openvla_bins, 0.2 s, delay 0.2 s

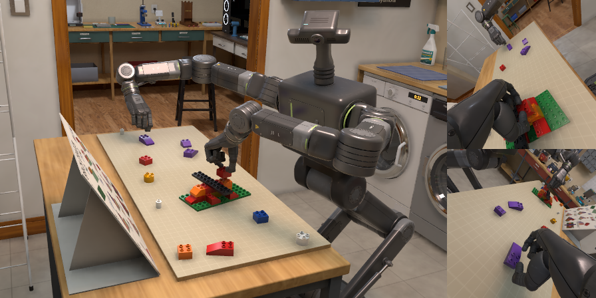R -300 -67 1806, -4 93 36, 59 31 -74, 14, tips 17 26 106, 17 67 108, 6 43 74, -10 40 66, -21 39 59. L 0 64 1402, -5 93 35, 60 31 -74, 8, tips 17 -31 107, 18 -62 107, 7 -45 63, -10 -42 56, -22 -42 51. Base. Camera 642, 4 -93 -35

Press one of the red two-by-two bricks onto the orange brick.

128 128 128 128 128 128 36 128 128 128 128 128 128 128 128 128 128 128 128 128 128 128 128 128 128 128 128 128 0 128 128 128 128 128 128 128 128 128 128 128 128 128 128 128 128 128 128
